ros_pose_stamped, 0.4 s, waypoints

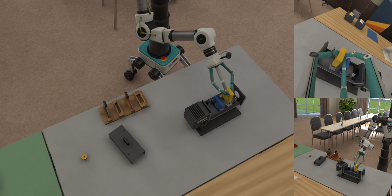R 756 -381 162, 77 -24 -59, -31 -95 -1, 12, tips 0 -20 199, 4 7 196, -5 7 196. Base. Camera 959 -1159 1291, -36 38 -85, 75 66 -3
pose: {position: {x: 0.7555, y: -0.3808, z: 0.1620}, orientation: {x: 0.880, y: -0.141, z: 0.449, w: 0.065}}
gripper: {position: 0.0119}
thumb: {thumb_x: 0.0000, thumb_y: -0.0196, thumb_z: 0.1988}
index: {index_x: 0.0044, index_y: 0.0075, index_z: 0.1959}
middle: {middle_x: -0.0047, middle_y: 0.0074, middle_z: 0.1964}
base: {forward: 0.0000, left: 0.0000, turn_left: 0.000}

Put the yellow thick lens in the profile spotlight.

pose: {position: {x: 0.7564, y: -0.3813, z: 0.1525}, orientation: {x: 0.878, y: -0.144, z: 0.452, w: 0.065}}
gripper: {position: 0.0000}
thumb: {thumb_x: 0.0000, thumb_y: 0.0037, thumb_z: 0.1908}
index: {index_x: -0.0086, index_y: -0.0081, index_z: 0.1879}
middle: {middle_x: 0.0099, middle_y: -0.0081, middle_z: 0.1878}
